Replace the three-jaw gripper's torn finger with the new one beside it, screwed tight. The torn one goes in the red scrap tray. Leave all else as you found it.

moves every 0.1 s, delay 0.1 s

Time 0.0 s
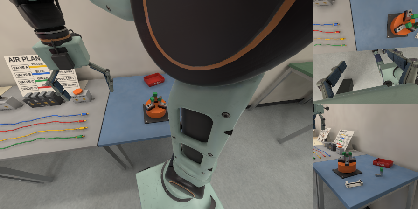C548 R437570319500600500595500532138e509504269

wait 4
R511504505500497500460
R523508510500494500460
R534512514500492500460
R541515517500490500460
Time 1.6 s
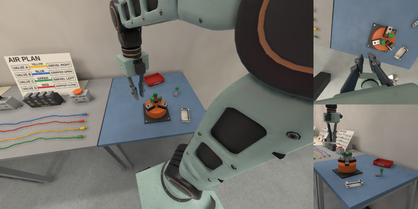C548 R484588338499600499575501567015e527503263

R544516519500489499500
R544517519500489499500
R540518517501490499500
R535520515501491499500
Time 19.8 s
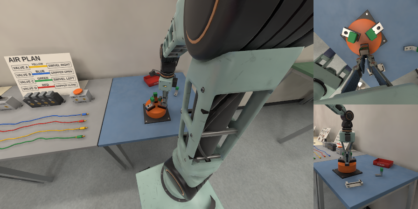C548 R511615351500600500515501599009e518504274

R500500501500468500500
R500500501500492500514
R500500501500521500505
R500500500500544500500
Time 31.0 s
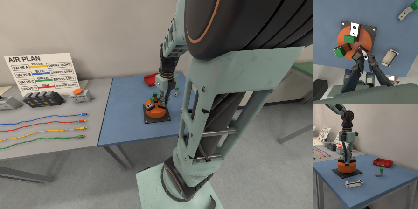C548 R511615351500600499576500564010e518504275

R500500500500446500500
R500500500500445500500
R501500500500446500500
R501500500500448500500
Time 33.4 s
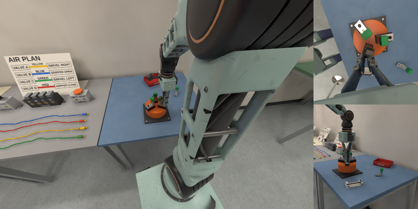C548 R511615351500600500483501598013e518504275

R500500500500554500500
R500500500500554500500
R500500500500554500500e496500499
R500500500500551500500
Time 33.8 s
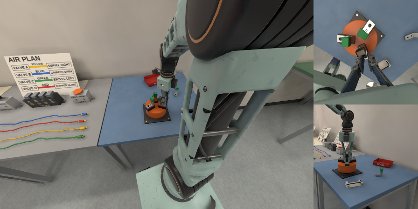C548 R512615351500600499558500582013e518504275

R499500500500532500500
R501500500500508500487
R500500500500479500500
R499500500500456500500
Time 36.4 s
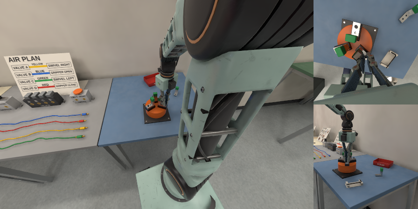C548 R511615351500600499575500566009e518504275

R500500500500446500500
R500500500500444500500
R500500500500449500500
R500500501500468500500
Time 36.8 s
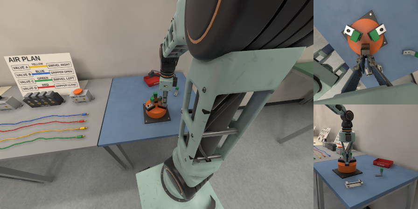C548 R511615351500600500505500600008e518504274

R500500501500492500514
R500500501500522500505
R500500500500544500500
R500500500500553500500
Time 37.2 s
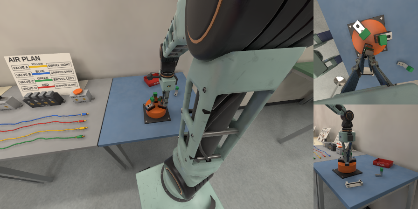C548 R511615351500600500500500600014e518504274

R500500500500554500500
R500500500500555500500
R500500500500552500500
R500500500500532500500
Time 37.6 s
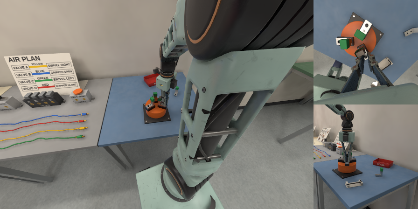C548 R511615351500600500573500568013e518504274

R500500500500507500487
R500500500500479500500
R500500500500456500500
R500500500500447500500
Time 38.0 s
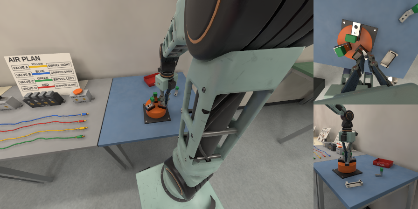C548 R511615351500600500569500572009e518504274

R501500500500446500500
R501500500500446500500
R501500500500449500500
R501500501500468500500
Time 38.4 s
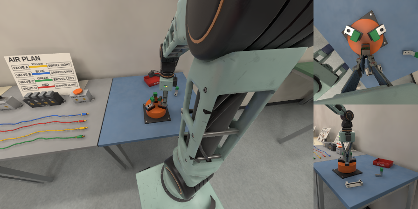C548 R511615351500600500495500600008e518504274

R501500501500493500515
R501500501500522500505
R500500501500544500500
R499500500500553500500
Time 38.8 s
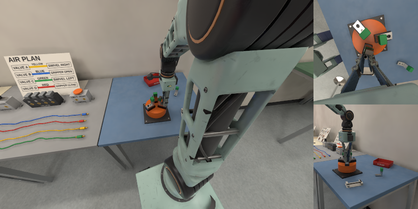C548 R512615351500600500491500600015e518504274

R500500500500555500500
R500500500500555500500
R500500500500551500500
R500500500500531500500
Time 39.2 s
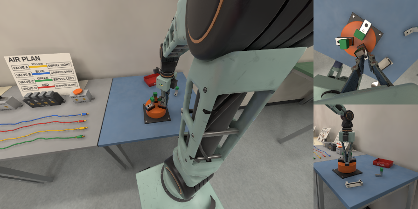C548 R511615351500600500574500568014e518504274

R500500500500507500486
R500500500500479500500
R500500500500456500500
R500500500500447500500
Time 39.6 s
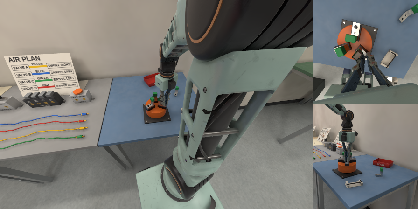C548 R511615351500600500576500565009e518504274

R500500500500445500500
R501500500500445500500
R501500500500450500500
R501500501500468500500
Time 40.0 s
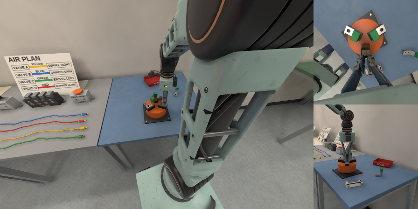C548 R511615351500600500504500600008e519504274

R501500501500493500514
R501500501500522500505
R501500501500544500500
R500500500500553500500
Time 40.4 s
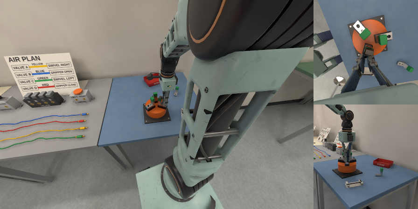C548 R512615351500600500501500600014e519504274

R499500500500554500500
R500500500500555500500
R500501500500550500500
R500501500500531500500e496500500
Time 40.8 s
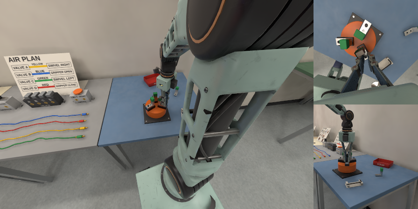C548 R512615351500600500573500568014e518504274

R500500500500508500486
R499499500500479500500
R501500500500456500500
R500500500500446500500
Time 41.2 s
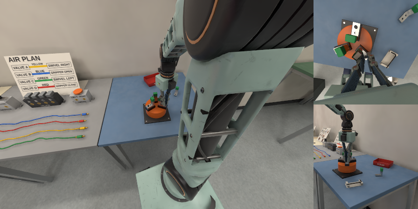C548 R511615351500600500570500572009e518504274

R500500500500445500500
R500500500500445500500
R501500500500450499500
R501500501500469499500
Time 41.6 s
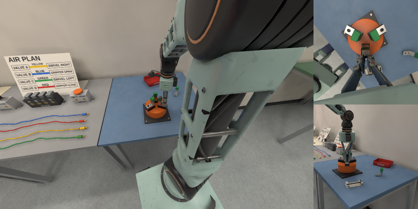C548 R511615351500600500503500600009e518504274

R501500501500493500514
R501500501500522500505
R500500501500544500500
R499500500500552500500
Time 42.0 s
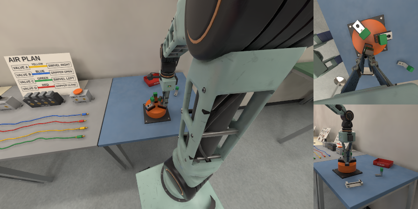C548 R512615351500600500491500600016e518504274

R500500500500555500500
R500500500500555500500
R500500500500550500500
R500500500500532500500
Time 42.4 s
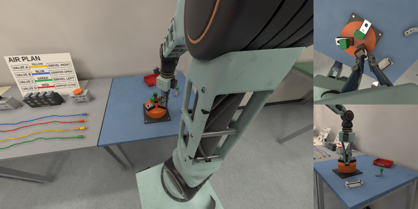C548 R511615351500600500566500575014e518504274

R500500500500507500486
R500500500500479500500
R500500500500456500500
R500499500500447500500
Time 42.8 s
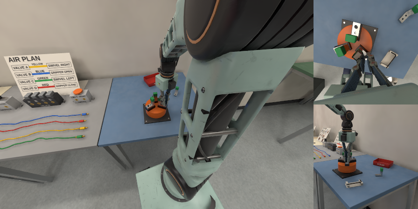C548 R511615351500600500570500571009e518504274

R500499500500445500500
R501499500500446500500
R501499500500448500500
R501498501500468500500
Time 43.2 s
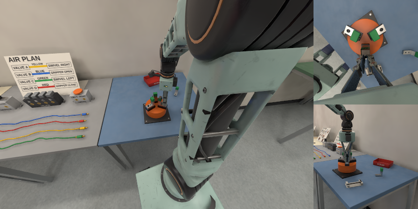C548 R511615351500600500494500600008e518504274

R500498501500490499500
R500499501500498499500
R500498500
hold
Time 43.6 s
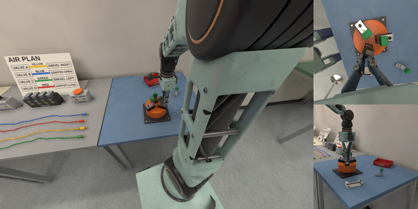C548 R511614351500600500476500597008e518504274

hold
hold
R500489500
R500476500500501500500
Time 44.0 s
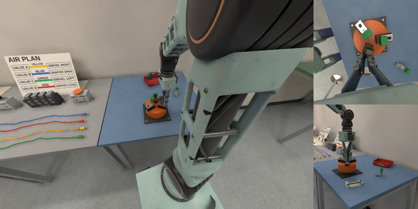C548 R512614351500600499476501597008e519503273

R501463501500502500500
R501459502500503500500
R503469505500507500500
R505483509499512500500
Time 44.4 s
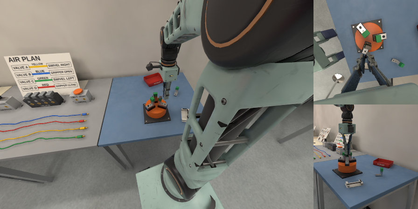C548 R512600352500600500478500598008e522503269

R509495516499521500500
R512503522500529500500
R513508525500532500500
R514511525501533500500e484505525
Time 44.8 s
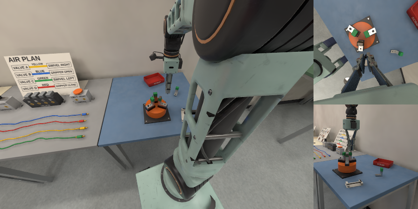C548 R515596359500600499509501600008e519504274

R514513525501533500500e484506526
R513514525501532500500e486508527
R515515526501534500500
R514516526501534500500
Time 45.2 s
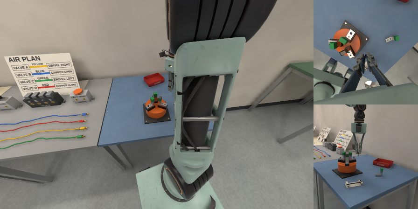C548 R522601370500600499556501583008e512507286

R514516525501533500500
R514516525500533500500
R514515525500533500500
R514516525501533500500
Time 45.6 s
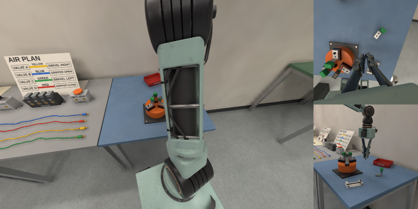C548 R528608381499600499590501544008e507512300

R513516525501533500500
R514515525501533499500
R512514522501529499500e493519525
R510512518501524500500e494517520
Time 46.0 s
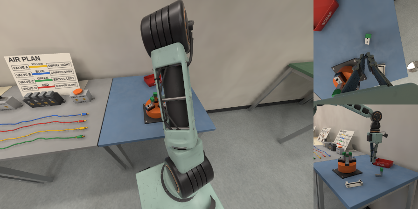C548 R534615392500600499600500495008e504521313

R507508514501518500500
R505505510501512500500
R503503505501507500500
hold
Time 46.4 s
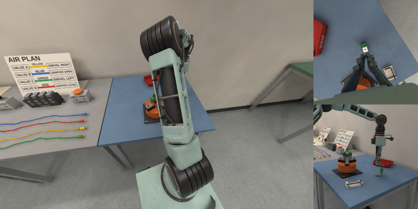C548 R537619398500600500594500466008e503527321

hold
hold
hold
R499509500
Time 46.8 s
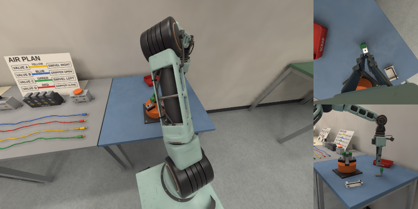C548 R538619399500600501593500464008e503527321

R499518500
R499524500500501500500
R499524501
R499521501
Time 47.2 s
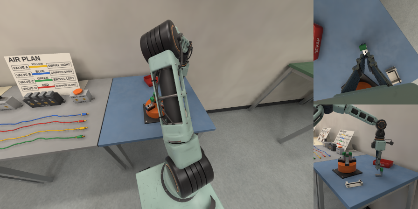C548 R537629399500600500593500463008e502530324

R500514500
R500507500
hold
hold
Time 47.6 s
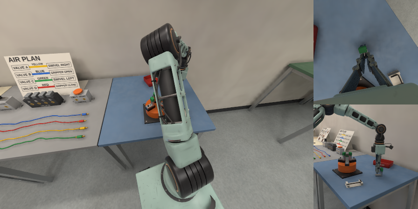C548 R537633399500600501593500463008e502531325

hold
R500500500
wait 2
R500501500
R499504500
R499506500
R500506500
R500505500
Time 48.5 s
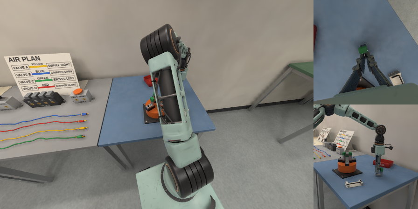C548 R537635399500600500593500463008e502532325

R500505500
R500505500
R500505500
R500504500
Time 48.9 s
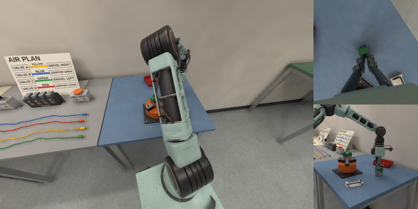C548 R537637399500600500593500463008e502532326

hold
R500500500
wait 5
R501500500500500500514
R501500500500500500508
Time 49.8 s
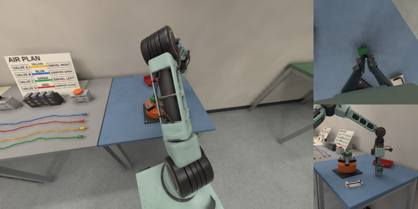C548 R537637399500600501593500463008e502532326

hold
hold
R500497500
R500488500
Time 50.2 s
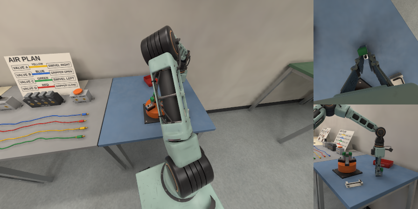C548 R537637399500600501593500463017e502532326

R499476499500501500527
R497467496500504500500
R494464492501508499500
R489467487502514498500
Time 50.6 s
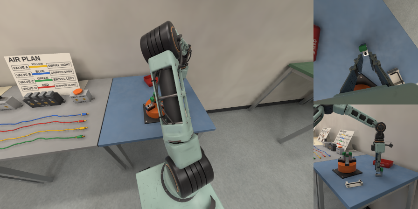C548 R537628398500600501592500461029e502529322

R486472481502519497500
R482476476503524497500
R479477472503528496500e478484462
R478478471503530496500e477487462
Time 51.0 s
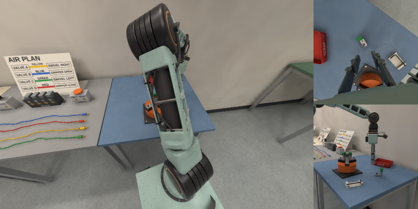C548 R530614389505600505574499433044e494518304

R477478471503531496500
R478478470502530495500
R478479471502530495500
R478484472501529495500
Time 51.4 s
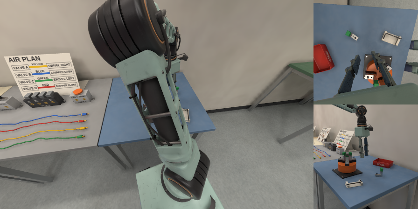C548 R521605377513599506541500409044e488514291

R480489472499528494500e472509481
R479493472498529494500e468514485
R478496472499528495500e469515488
R482499476499524495500e473514491
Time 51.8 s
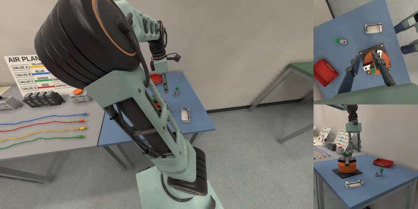C548 R510599363524597498493500400044e474518279

R485500480498520496500e478514495
R489500485498516497500e485511498
R492500489499511498500
R496501494499505499500
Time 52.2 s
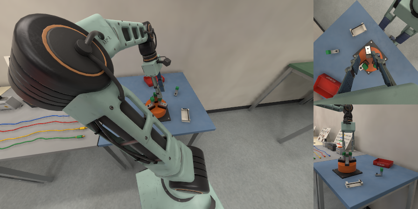C548 R505599356527596491467500406044e468522277

hold
hold
hold
hold
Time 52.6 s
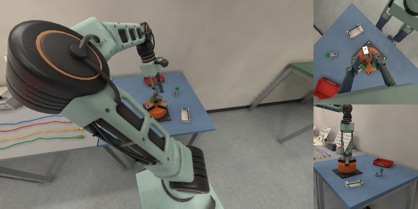C548 R504599355528595489463500407044e467523277

R500505500
R500511500500501500500
R500515501
R501516501
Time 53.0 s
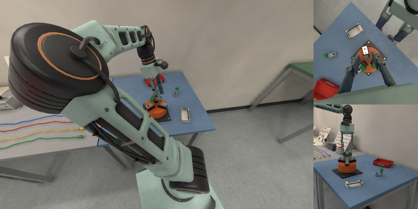C548 R504602355528595488462500408044e466523277

R501513500500500501500
R500509500
R499506500
R500504500
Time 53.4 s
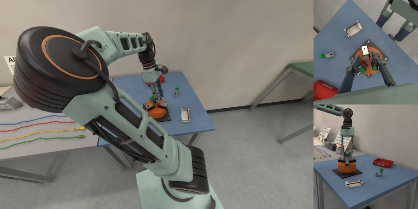C548 R504607355527596488462499408044e465524279

R500502500
hold
R500500500500500500460
R500500500500500500460
R500500500500500500460
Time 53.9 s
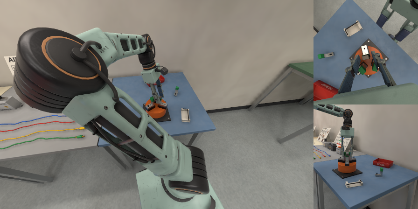C548 R504608355527596488462499408041e465525279

R500500500500500500464
hold
hold
hold
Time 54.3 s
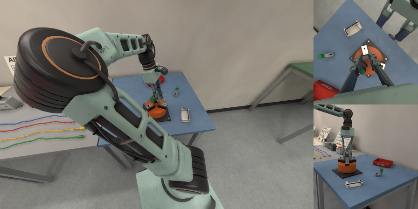C548 R504608355527596488462499408023e465525279

hold
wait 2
R500498500
R500497500
R500494500
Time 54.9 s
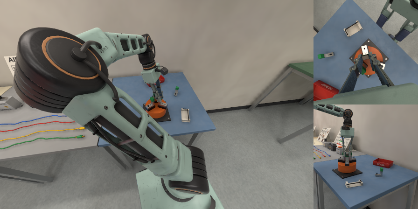C548 R504608355527596488462499408023e465525279

R500491500
R500483500
R500475500
R500467502500499500500
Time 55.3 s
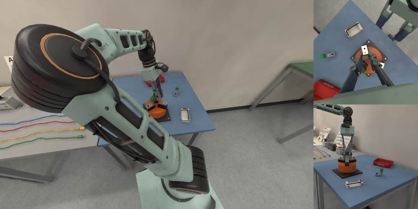C548 R504602355527596488462499408023e467523277

R500463505500497499500
R499470510500494500500
R498480516500490500500
R496491527499484500500
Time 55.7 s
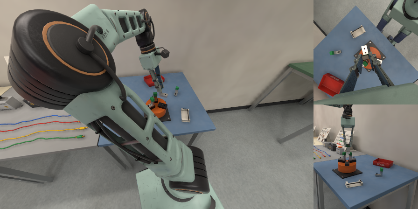C548 R504589357527596490467500406023e470520277

R494498538500477500500
R494504545501473500500
R494507549501471500500
R493512550501471500500
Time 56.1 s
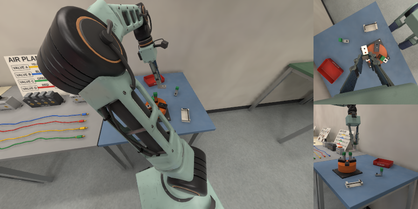C548 R501588375530595500503499400023e473522289

R493516549501470501500e503509525
R493519547502471501500
R493521546502472500500
R493522545501472500500
